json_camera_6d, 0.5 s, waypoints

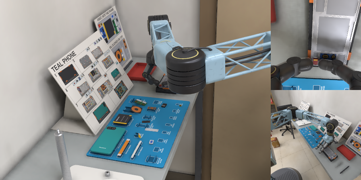R 113 -22 1614, 7 88 46, 95 9 -31, 9, tips 0 -18 157, 30 121 160, 0 15 159, -30 120 161. Camera 759, -7 -88 -46
{"arm": {"position": [0.113, -0.022, 1.614], "rotation": [0.311, -0.458, 0.833, 0.948, 0.086, -0.307], "gripper": 0.009, "thumb": [0.000, -0.018, 0.157], "index": [0.030, 0.121, 0.160], "middle": [0.000, 0.015, 0.159], "ring": [-0.030, 0.120, 0.161]}}

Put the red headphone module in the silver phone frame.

{"arm": {"position": [0.114, -0.032, 1.602], "rotation": [0.311, -0.458, 0.833, 0.948, 0.087, -0.307], "gripper": 0.015, "thumb": [0.000, -0.019, 0.157], "index": [0.030, 0.121, 0.160], "middle": [0.000, 0.020, 0.161], "ring": [-0.030, 0.121, 0.160]}}
